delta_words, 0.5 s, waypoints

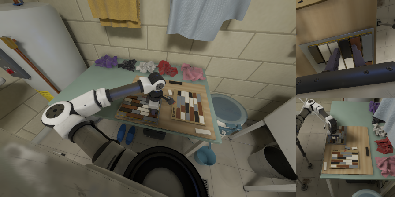R 36 501 337, 0 100 0, -23 0 -97, 32. Base. Camera 1322, 0 76 66, 100 0 0

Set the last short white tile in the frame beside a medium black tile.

R right 4 up 18 away 6 cw 4 close 4 B500500500
